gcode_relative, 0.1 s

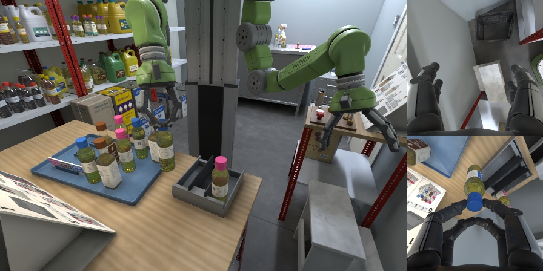R 523 -8 234, 32 18 -93, -50 87 0, 21, tips 18 -18 146, 18 18 146, -18 5 141, -18 -5 141. L 421 485 173, 33 27 -91, -45 -80 -40, 126, tips 18 74 147, 18 -74 147, -18 -74 147, -18 74 147. Base. Camera 942 193 472, -83 -19 -52, -22 98 -1

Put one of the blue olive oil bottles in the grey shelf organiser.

T1 G91 G1 X0.1 Y6.9 Z-0.2 A-0.2 B-0.4 C3.8 S5.8
